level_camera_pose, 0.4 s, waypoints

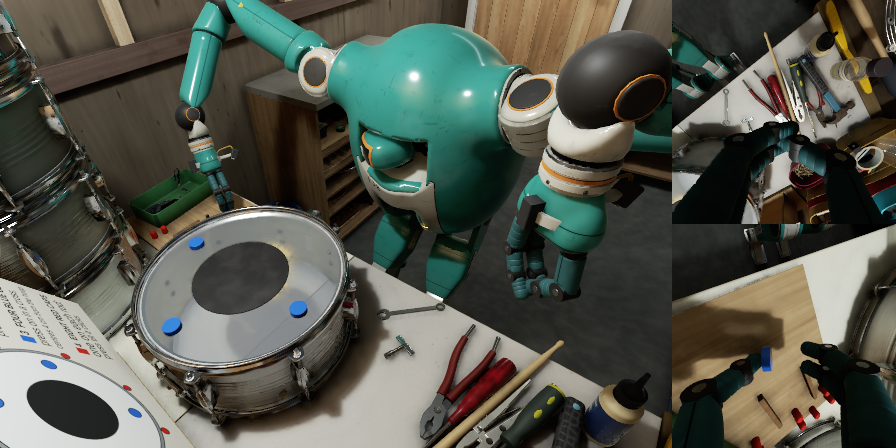R -342 572 801, 21 91 -37, 47 -42 -78, 41, tips 0 -32 145, 12 26 146, -12 26 147. L 202 349 286, 0 100 -1, 20 -1 -98, 0, tips 0 -1 139, 12 7 141, -12 0 145. Base. Camera 1378, -5 64 77, 100 7 0
R415643450521591463547458422041t500500500i500500500m500500500 L550587322500600499520499402000t500500500i500500500m500500500 B500500500

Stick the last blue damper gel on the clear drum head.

R415642450511598482550479416036t500504500 L550587321499600499521499402000t500507503i500487507m500493503
